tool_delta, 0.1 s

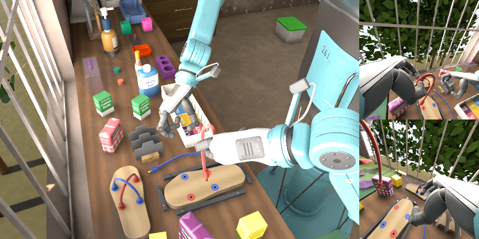R 5 538 497, 26 84 -48, -88 0 -47, 23, tips 16 20 106, 17 73 107, 6 44 74. L 67 403 355, -22 71 67, 95 0 31, 1, tips 18 -34 106, 19 -57 108, 6 -45 63. Base. Camera 707, 0 69 72, 100 0 0

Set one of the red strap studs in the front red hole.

R499500502500500500501t500500500i500500500m500500499 L492500508500500500499t501483491i504519486m500500500 B500500500
